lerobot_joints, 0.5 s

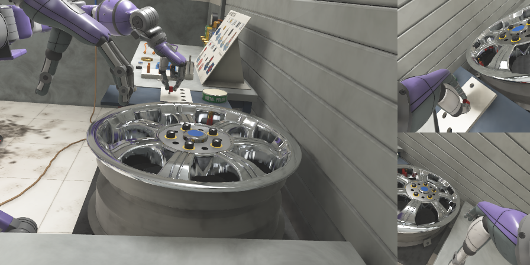R joints 147 84 -72 128 91 -93 43, 418 -311 1043, 0 0 -100, 100 0 0, 96, tips 15 -12 123, 21 106 124, 4 106 125, -13 107 122. L joints 133 70 -93 106 80 -58 23, 569 284 901, 1 0 -100, -96 29 -1, 2, tips 15 -34 124, 16 -58 125, 6 -44 67, -10 -41 60. Torso joints 290. Base. Camera 525 -830 1197, 12 92 -37, 99 -9 10
{"right_j1.pos": 146.9, "right_j2.pos": 84.5, "right_j3.pos": -72.0, "right_j4.pos": 127.7, "right_j5.pos": 90.6, "right_j6.pos": -93.2, "right_j7.pos": 43.0, "right_grip.pos": 100, "right_thumb_x.pos": 15.0, "right_thumb_y.pos": -12.0, "right_thumb_z.pos": 123.1, "right_index_x.pos": 21.1, "right_index_y.pos": 105.6, "right_index_z.pos": 124.2, "right_middle_x.pos": 3.9, "right_middle_y.pos": 106.3, "right_middle_z.pos": 125.3, "right_ring_x.pos": -12.5, "right_ring_y.pos": 106.7, "right_ring_z.pos": 121.6, "left_j1.pos": 133.4, "left_j2.pos": 69.9, "left_j3.pos": -93.3, "left_j4.pos": 106.0, "left_j5.pos": 80.5, "left_j6.pos": -58.4, "left_j7.pos": 22.8, "left_grip.pos": 2, "left_thumb_x.pos": 14.9, "left_thumb_y.pos": -33.8, "left_thumb_z.pos": 124.4, "left_index_x.pos": 16.0, "left_index_y.pos": -57.6, "left_index_z.pos": 125.0, "left_middle_x.pos": 6.2, "left_middle_y.pos": -43.9, "left_middle_z.pos": 67.3, "left_ring_x.pos": -10.0, "left_ring_y.pos": -41.1, "left_ring_z.pos": 60.0, "t1.pos": 289.7, "forward.pos": 0.0, "left.pos": 0.0, "turn_left.pos": 0.0}

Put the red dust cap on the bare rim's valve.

{"right_j1.pos": 146.8, "right_j2.pos": 84.5, "right_j3.pos": -72.1, "right_j4.pos": 127.7, "right_j5.pos": 90.6, "right_j6.pos": -93.1, "right_j7.pos": 43.0, "right_grip.pos": 100, "right_thumb_x.pos": 14.9, "right_thumb_y.pos": -12.0, "right_thumb_z.pos": 123.1, "right_index_x.pos": 21.1, "right_index_y.pos": 105.6, "right_index_z.pos": 124.3, "right_middle_x.pos": 3.9, "right_middle_y.pos": 106.3, "right_middle_z.pos": 125.3, "right_ring_x.pos": -12.6, "right_ring_y.pos": 106.7, "right_ring_z.pos": 121.6, "left_j1.pos": 134.2, "left_j2.pos": 57.9, "left_j3.pos": -94.2, "left_j4.pos": 102.4, "left_j5.pos": 72.0, "left_j6.pos": -54.2, "left_j7.pos": 34.8, "left_grip.pos": 0, "left_thumb_x.pos": 15.7, "left_thumb_y.pos": -37.8, "left_thumb_z.pos": 123.1, "left_index_x.pos": 16.7, "left_index_y.pos": -53.7, "left_index_z.pos": 123.8, "left_middle_x.pos": 6.1, "left_middle_y.pos": -43.9, "left_middle_z.pos": 66.5, "left_ring_x.pos": -10.0, "left_ring_y.pos": -41.6, "left_ring_z.pos": 59.6, "t1.pos": 290.1, "forward.pos": 0.0, "left.pos": 0.0, "turn_left.pos": 0.0}
